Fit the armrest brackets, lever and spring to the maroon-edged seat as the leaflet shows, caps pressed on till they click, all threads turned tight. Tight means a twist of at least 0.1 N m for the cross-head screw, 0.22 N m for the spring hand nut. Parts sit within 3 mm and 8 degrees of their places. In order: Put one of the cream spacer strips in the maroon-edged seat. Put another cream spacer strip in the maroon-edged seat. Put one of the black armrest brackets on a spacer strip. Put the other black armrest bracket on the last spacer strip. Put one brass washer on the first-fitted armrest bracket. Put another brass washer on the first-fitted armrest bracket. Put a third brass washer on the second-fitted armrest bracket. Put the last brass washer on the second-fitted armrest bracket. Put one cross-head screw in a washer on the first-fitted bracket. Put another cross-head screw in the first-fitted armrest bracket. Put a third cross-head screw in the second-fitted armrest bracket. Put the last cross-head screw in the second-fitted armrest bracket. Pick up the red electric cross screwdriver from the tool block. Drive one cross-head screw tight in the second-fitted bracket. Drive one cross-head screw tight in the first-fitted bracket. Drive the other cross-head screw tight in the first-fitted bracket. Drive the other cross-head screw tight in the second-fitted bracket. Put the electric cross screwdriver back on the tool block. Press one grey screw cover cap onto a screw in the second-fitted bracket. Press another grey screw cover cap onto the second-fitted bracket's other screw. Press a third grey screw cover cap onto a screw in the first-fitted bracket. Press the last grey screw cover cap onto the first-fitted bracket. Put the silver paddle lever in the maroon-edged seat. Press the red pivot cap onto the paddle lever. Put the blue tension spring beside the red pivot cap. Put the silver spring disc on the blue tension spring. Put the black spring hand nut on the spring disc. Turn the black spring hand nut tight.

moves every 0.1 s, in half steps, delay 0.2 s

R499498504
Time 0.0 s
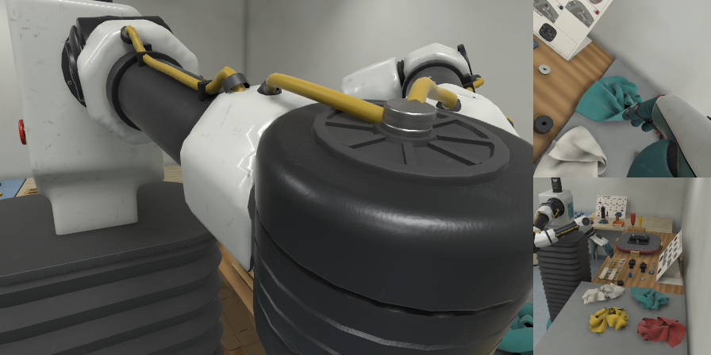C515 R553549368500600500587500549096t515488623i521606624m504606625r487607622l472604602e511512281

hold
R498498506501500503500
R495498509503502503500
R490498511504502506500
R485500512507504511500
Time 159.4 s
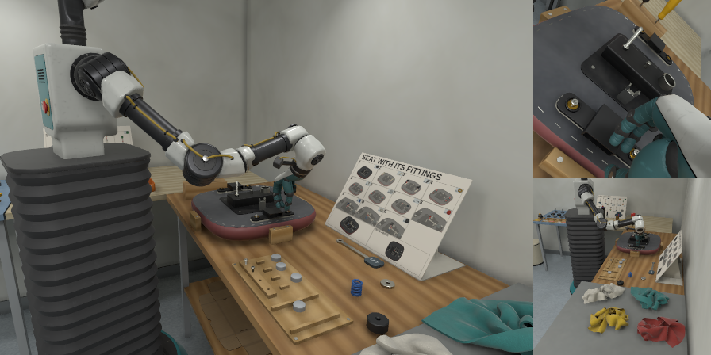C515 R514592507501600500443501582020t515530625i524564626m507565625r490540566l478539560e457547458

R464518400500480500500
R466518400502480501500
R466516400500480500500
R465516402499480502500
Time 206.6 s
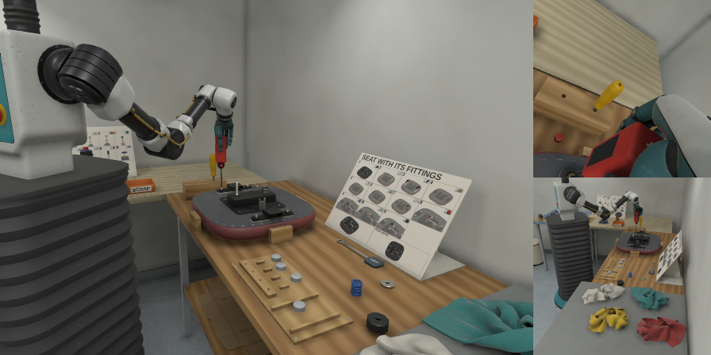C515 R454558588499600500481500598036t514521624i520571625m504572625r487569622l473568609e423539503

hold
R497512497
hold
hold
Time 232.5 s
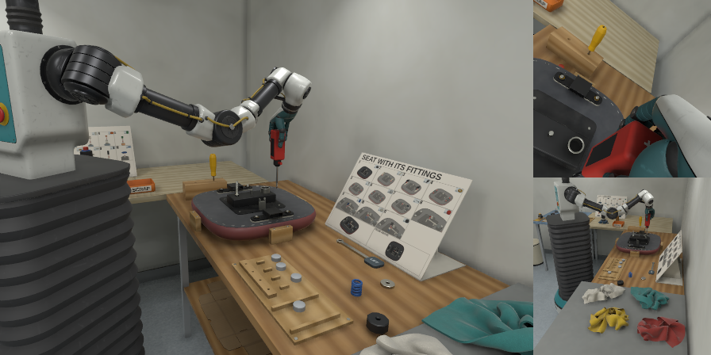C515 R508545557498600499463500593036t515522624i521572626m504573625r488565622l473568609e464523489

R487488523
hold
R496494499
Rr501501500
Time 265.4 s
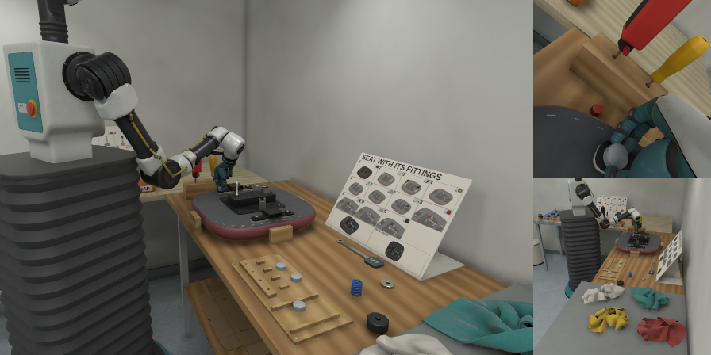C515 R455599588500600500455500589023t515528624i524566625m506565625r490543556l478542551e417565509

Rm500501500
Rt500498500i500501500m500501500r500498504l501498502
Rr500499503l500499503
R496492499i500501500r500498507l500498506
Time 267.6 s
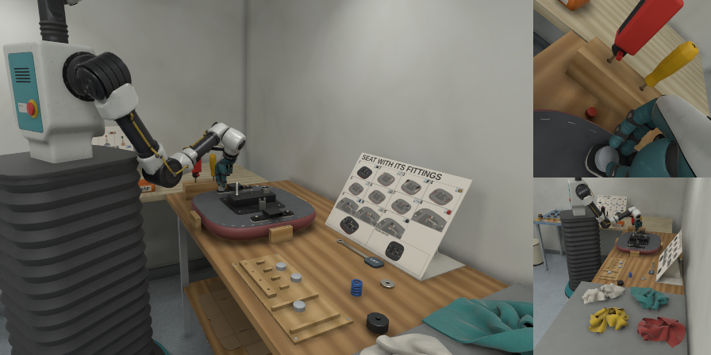C515 R455596588500600500455500589011t515534624i524560625m506560625r490540566l478539560e418564511

Rt500504500i500496500m500496500
Rt500504500i500495500m500496500
Rt500505500i500495500m500496500
Rm500496500
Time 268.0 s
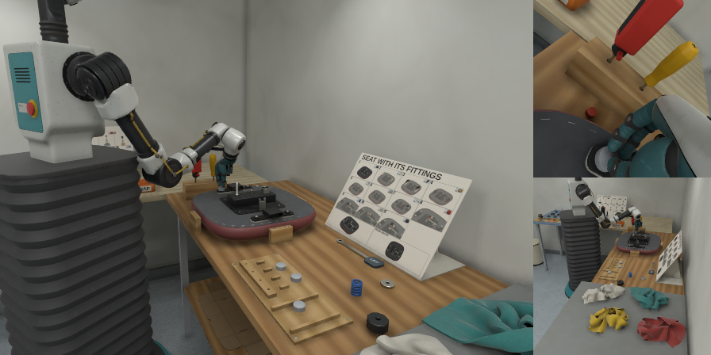C515 R455596588500600500455500589001t515539624i524555625m506555625r490540566l478539560e418564511

Rt500505498i499498499m500499499
Rt501515494i497493497m500494497r500500498l501500498
Rt502519492i497491496m500492496r500500497
R498502499t501508498i499495499m500497499r500500497l501501497
R498508499t501502500i500498500m499500500r500500497
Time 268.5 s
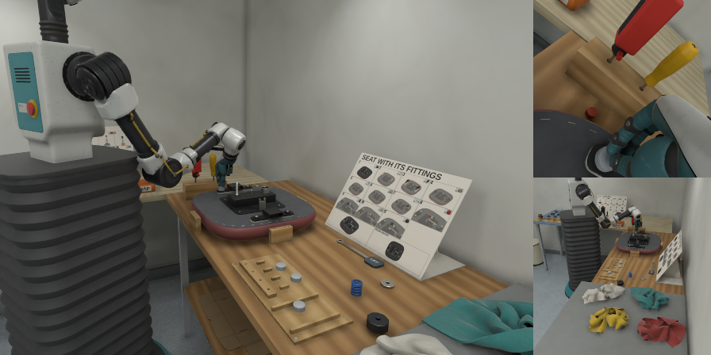C515 R455596588500600500455500589000t515544623i523551625m506552624r490540565l479539558e418564511

R498512499m499500500r500500497l500500498
R498516499t501508497i499495498m500496498r500501498l500500498
R498520499t503521490i497490495m500490495r500501498
R498524499t504532482i495484492m499485491r500501498l500501498
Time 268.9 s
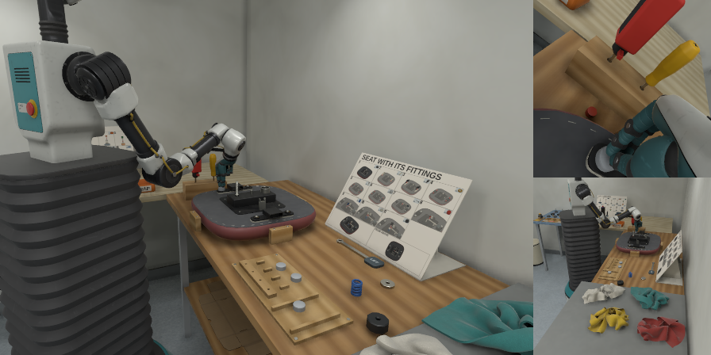C515 R455596589500600501455500589000t515544624i524551626m506552625r490540561l479540556e418564511

Rt504532482r500501498l500501498
Rr500501498l500501498
Rr500501498l500501498
hold
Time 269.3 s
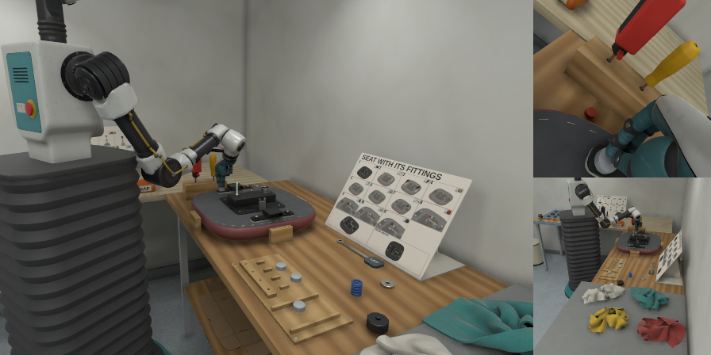C515 R455597589500600502455499589000t515547623i524548624m505550623r490541559l478541553e418564511

Ri495488494r499501498
R498514493t504524487i496491495m500490494r499500500
R500500494t502504497i499503500m501503499r500498502l501498502
R506478483t500481501i501518501m500516501r500498506l501497504
R512454466498496499500t501478502i500519501m501520501l500499504
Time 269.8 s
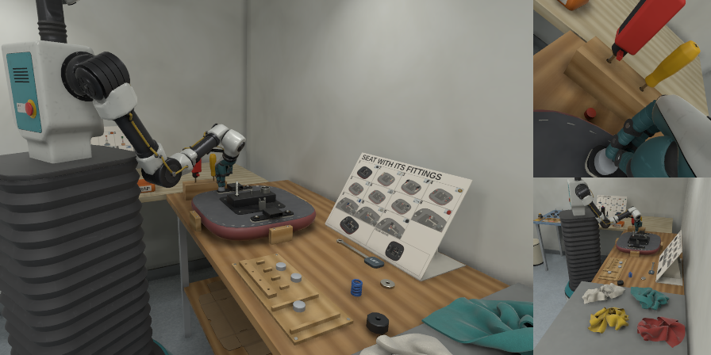C515 R455597589500600501455499589000t515548622i524549624m507550624r490542557l478542552e418564510

R523438442498492499500t500475503m500518502l500499503
R533442420498490499500i499510500r500500502
R541450409500490500500i499506500r500500502l500500502
R545452406500488500500r500500502l501500502
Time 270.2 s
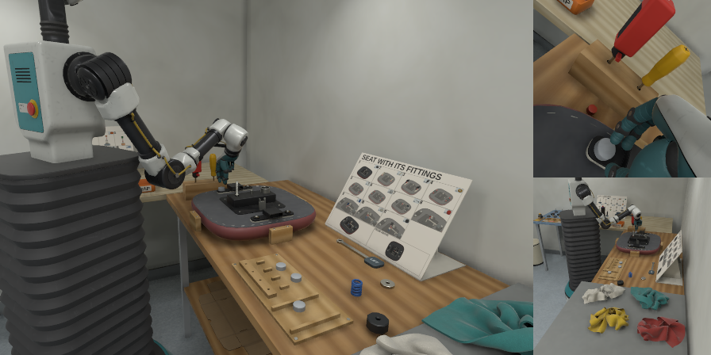C515 R459589581500600500452500588030t516525624i524568626m507572625r490540562l478539556e425565504

R543456405499488502500r500500502
R543460403497488501500r500500502l501500502
R544470401497488501500
R545482399499488502500l500500501
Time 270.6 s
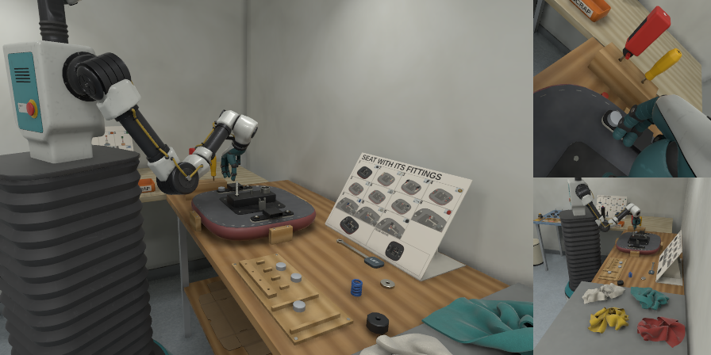C515 R468580561501600500445500584038t515520625i523573625m506573625r490540565l479539558e441563484

R545498399499488502500
R545512399499488502500
R543522403499488502500
R545530404500488500500
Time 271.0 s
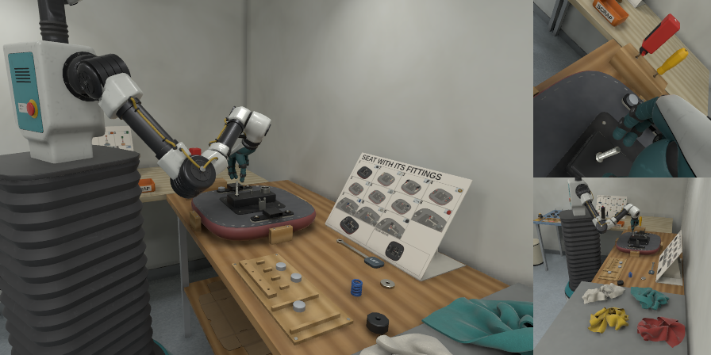C515 R478578541500600499438501579038t515520625i523573625m506573625r490540566l479539560e456551457

R545532404500490500500
R545532404500490500500
R545530404500488500500
R543532405498488499500
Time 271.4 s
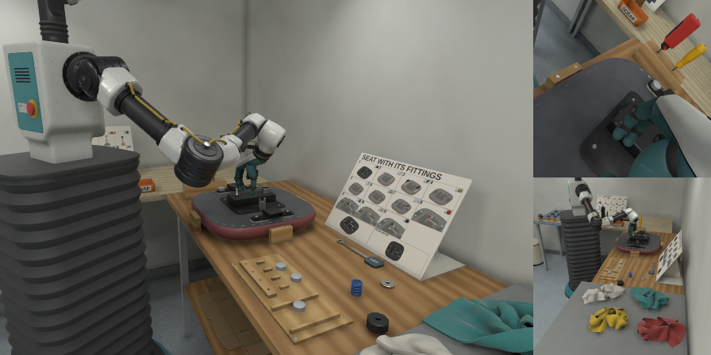C515 R487584521500600499432501573038t515520625i523573625m506573625r490540566l479539560e462533438

R543532405498488499500
R543532403498488499500
R545530404500488500500
R543530405499488502500
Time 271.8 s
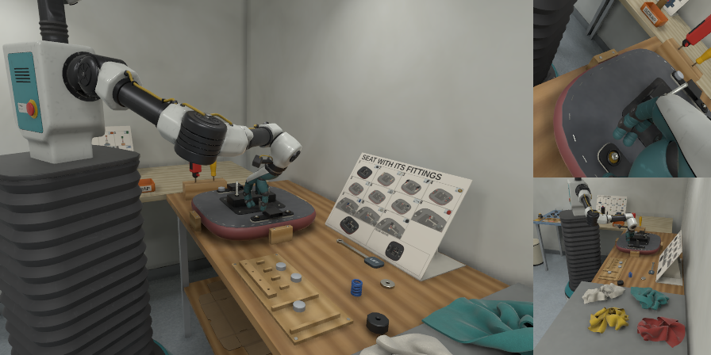C515 R496592501500600499426501567038t515520625i523573625m506573625r490540566l479539560e464521431

R543532405497488501500
R543532405498490499500
R543532405498490499500
R541530409498488499500
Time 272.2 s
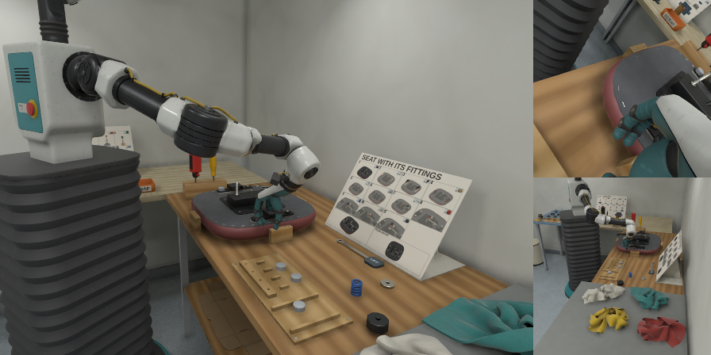C515 R506599481500600499421501561038t515520625i523573625m506573625r490540566l479539560e464522432

R532526422498490499500
R520518445498492499500
R509508469
hold
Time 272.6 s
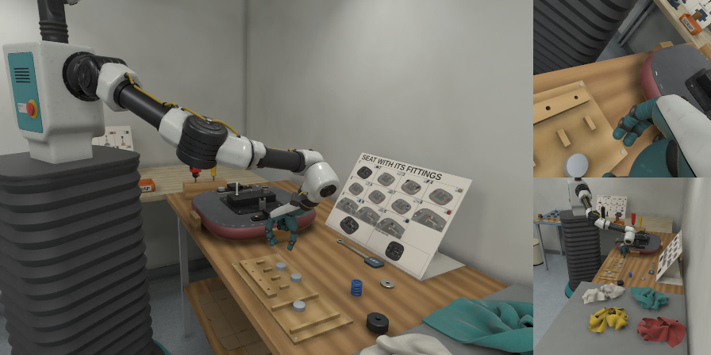C515 R514605463500600499417500556038t515520625i523573625m506573625r490540566l479539560e464529438

hold
hold
hold
hold
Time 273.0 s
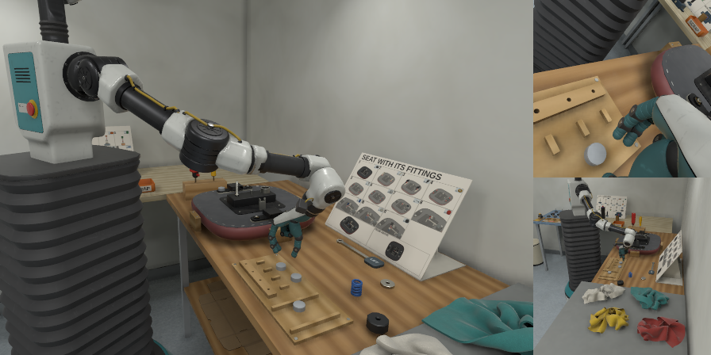C515 R515606461500600498416501555038t515520625i523573625m506573625r490540566l479539560e464530439

hold
R495494502
hold
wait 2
R488504498
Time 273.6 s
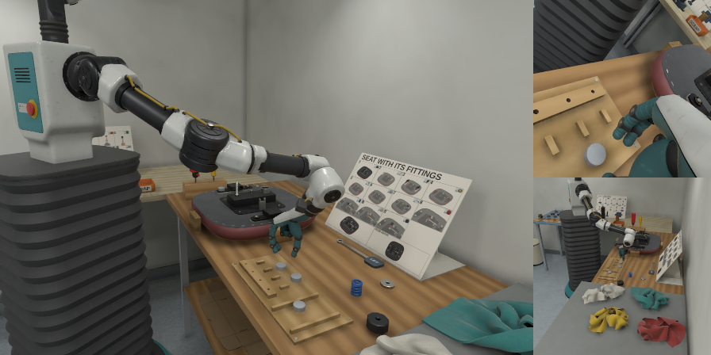C515 R515606461500600498416501555038t515520625i523573625m506573625r490540566l479539560e464530439

R481514493502500501500
R481526493
R484536496502498501500
R489536500
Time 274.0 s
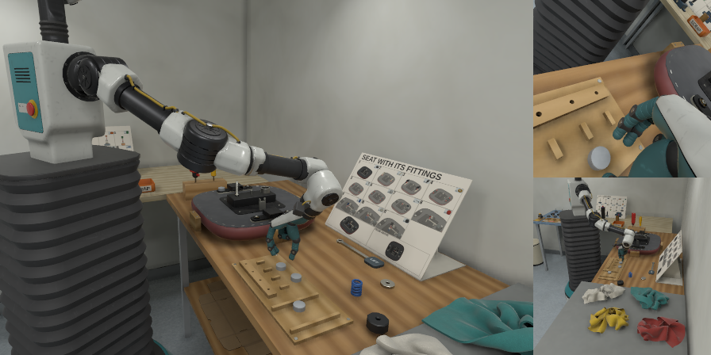C515 R513609460500600499416500555038t515520625i523573625m506573625r490540566l479539560e463531438

R494526500
R496512501501500498500
hold
hold
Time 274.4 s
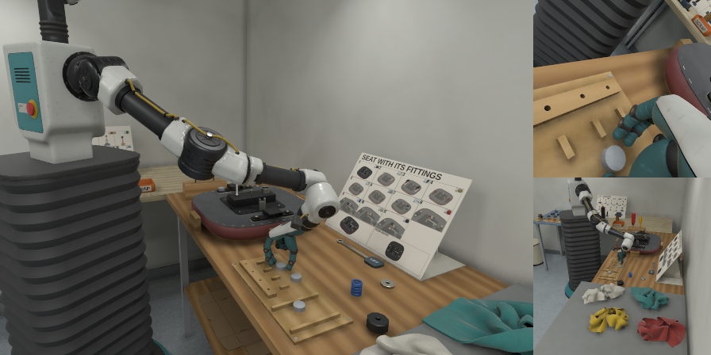C515 R512615460500600500416500554038t515520625i523573625m506573625r490540566l479539560e463535442

Rt499507500i500494500m500494500
Rt500504500i500497500m500498500
Rt501513498i500494499m500495499r500500498l500500498
Rt502521494i499490497m499491497r500500497l501500497
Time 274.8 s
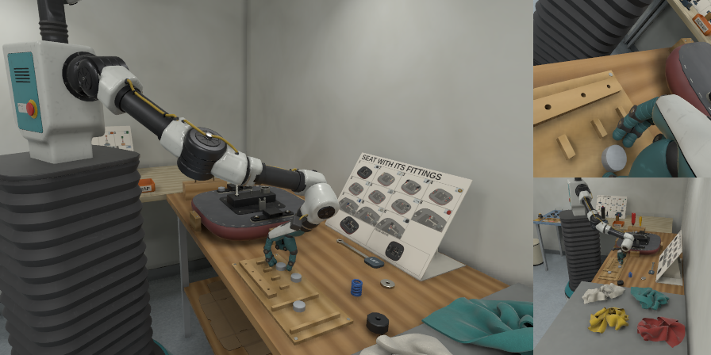C515 R512615460500600500416500554031t515523625i523569626m506570625r490540566l479539560e463535442

Rt502522493i499490497m499490496r500500497
Ri499489497m500491497r500500497l501501497
R496494501t501516495r500500497
R496482501r500500497l500500498
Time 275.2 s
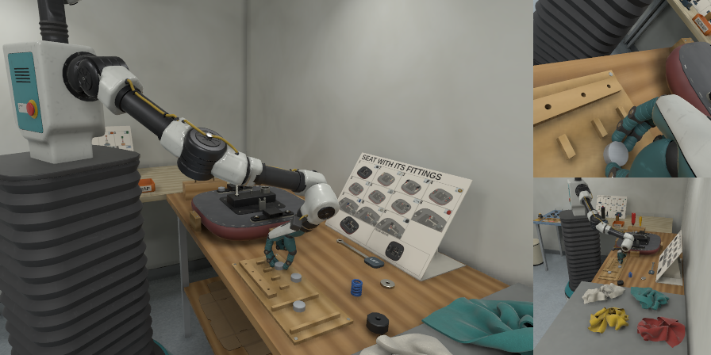C515 R512616460500600500416500554021t516531623i524567625m506566624r490540562l479539556e462535442

R495466507500502500500r500500497l500500498
R492454533500504500500m500493498l500500498
R485450565500506500500r500501497l500501498
R479450588500510500500
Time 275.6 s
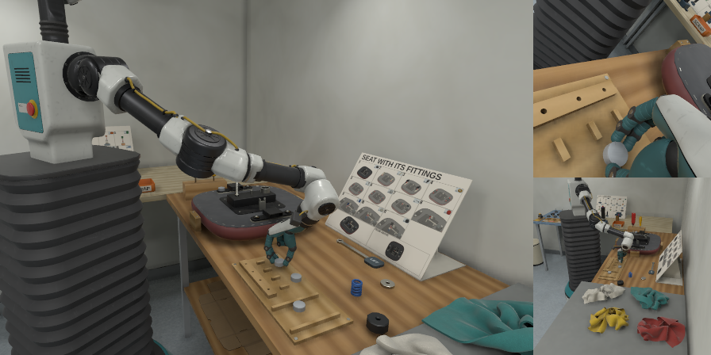C515 R512611462500600500416500555021t515531623i524567625m506566624r490540559l479540553e463531437

R476450597500510500500
R476450602500512500500r500501499l500501499
R479452601502512501500
R480452603502512501500
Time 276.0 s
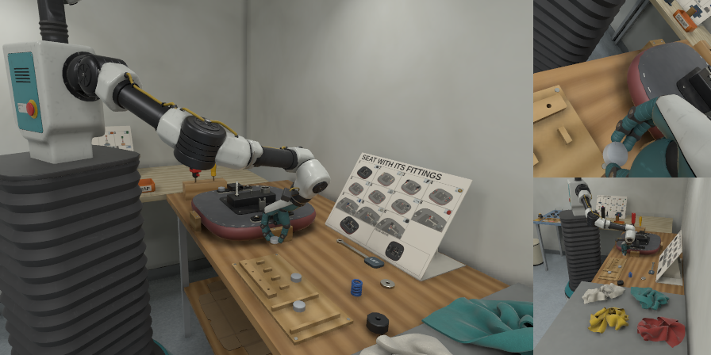C515 R508601481500600499420501560021t515531623i524567625m506566624r490541557l478541552e463527434

R478454603502510501500r499501499
R478458603500510500500
R477462604500510500500
R478466609500512500500
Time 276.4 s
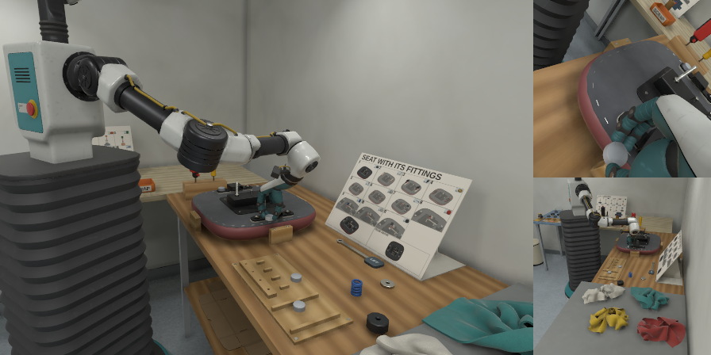C515 R504593502500600499425500566021t515531623i524567625m506566624r490542556l478541551e464532440

R478470609501512498500
R476474608501512498500
R476476608502512501500
R478482609500512500500
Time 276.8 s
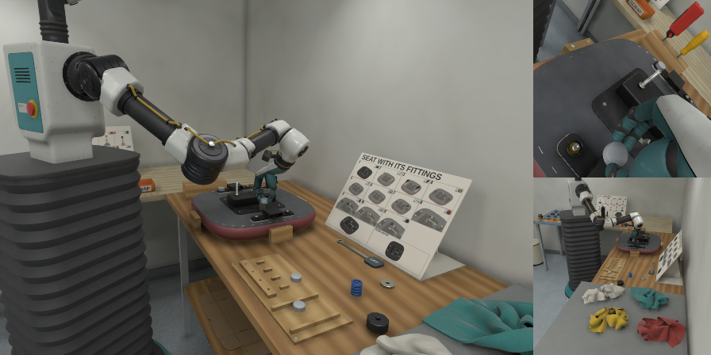C515 R500587524500600500431500572021t515531623i524567625m506566624r489542556l478541551e462543455

R478488609500512500500
R475490610501510498500
R475492610501512498500
R475492610501512498500
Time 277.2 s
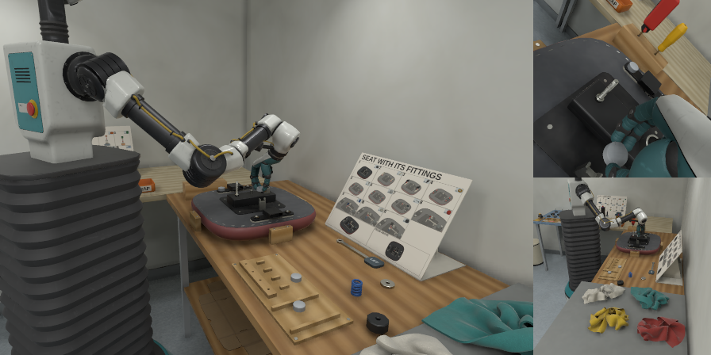C515 R496585546499600500437500578021t515531623i524567625m506566624r489542556l478541551e457551477

R476494608501512498500
R477502606501512498500
R477512606500512500500
R476516608501512498500
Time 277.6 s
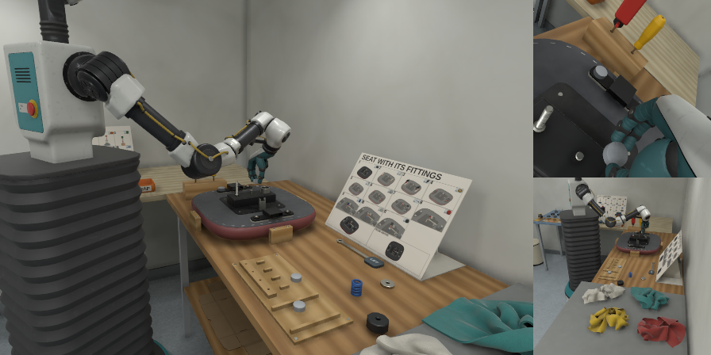C515 R492584569500600500444500583021t515531623i524567625m506566624r489542556l478541551e450551499

R477518606501510498500
R477518604501510498500
R480518597501510498500
R484512573503510499500t503516495r500501500
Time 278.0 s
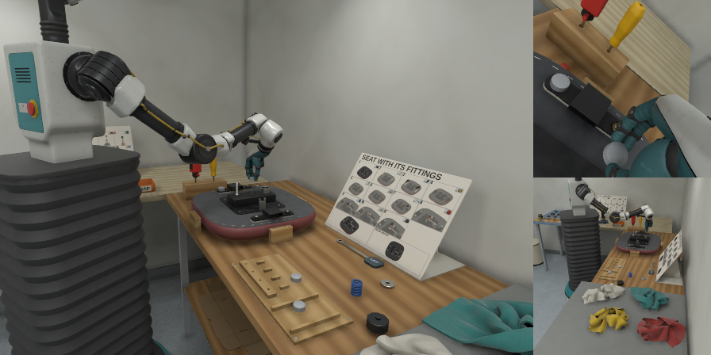C515 R487589591499600499450500587021t515531623i524567625m506566624r489542556l478541551e444543519

R489508547
R495502519
R498498506501502498500
hold
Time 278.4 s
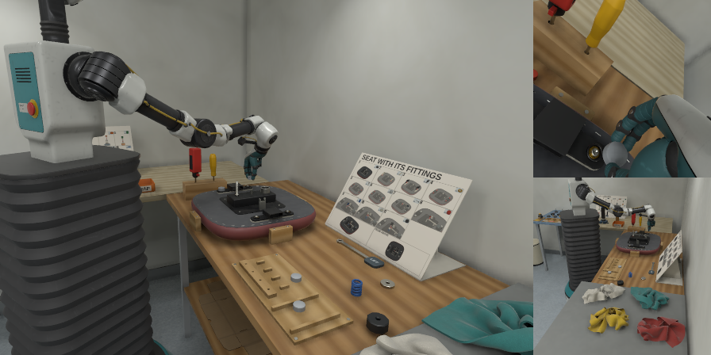C515 R485591603499600500454500589021t516531623i524567625m506566624r490543556l478541551e443534528

R496498499501500498500
hold
R496496499
hold
